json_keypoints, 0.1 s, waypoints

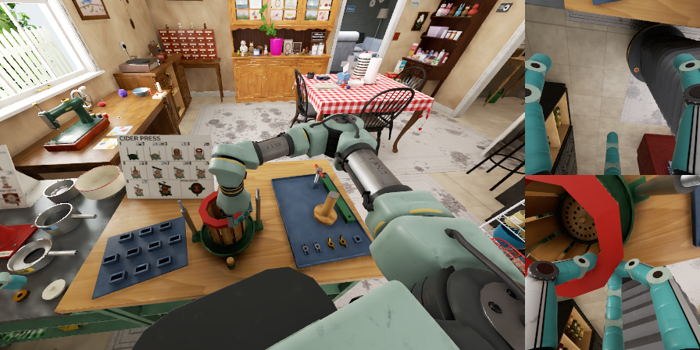R 421 -61 188, 2 1 -100, -90 -44 -3, 12, tips 0 -28 146, 7 5 143, -3 5 145. L 294 381 365, 0 0 -100, 36 -93 0, 142, tips 0 82 147, 71 -41 147, -71 -41 147. Base. Head -22 43. Camera 105 -20 673, 67 -27 -69, -37 -93 1
{"right": {"points": [417.9, -62.7, 307.5, 435.2, -54.4, 188.0, 406.5, -68.5, 187.1], "thumb": [0.0, -27.8, 145.8], "index": [6.6, 5.0, 143.5], "middle": [-3.2, 5.1, 144.9]}, "left": {"points": [294.0, 380.6, 484.5, 322.5, 305.1, 364.3, 265.0, 456.6, 364.7], "thumb": [0.0, 82.0, 146.6], "index": [71.1, -41.0, 146.5], "middle": [-71.1, -41.0, 146.5]}, "base": [0.0, 0.0, 0.000], "head": [-0.377, 0.753]}

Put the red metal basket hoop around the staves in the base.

{"right": {"points": [413.0, -62.5, 292.9, 437.3, -52.8, 174.2, 401.3, -68.9, 172.1], "thumb": [0.0, 1.6, 130.6], "index": [-20.9, -11.9, 118.2], "middle": [25.1, -15.2, 115.6]}, "left": {"points": [293.9, 380.9, 484.7, 322.7, 305.4, 364.5, 265.1, 456.9, 364.8]}, "base": [0.2, 0.5, 0.000], "head": [-0.368, 0.755]}
